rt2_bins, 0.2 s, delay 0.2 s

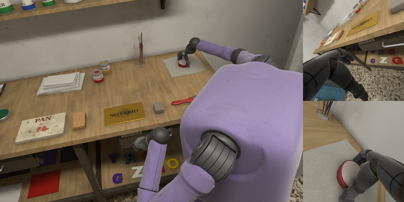R 610 -585 24, 1 0 -100, 86 -51 1, 83, tips 17 -15 102, 26 94 105, 7 94 105. L 399 163 24, 0 0 -100, -100 0 0, 83, tips 17 11 104, 26 -92 107, 7 -92 107. Camera -59 661 881, 48 -60 -64, -82 -56 -9

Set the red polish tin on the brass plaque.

0 128 128 128 128 128 128 7 128 131 130 128 125 128 128 125 128 128 128 128 128 128 128 0 128 128 128 128 128 128 128 128 128
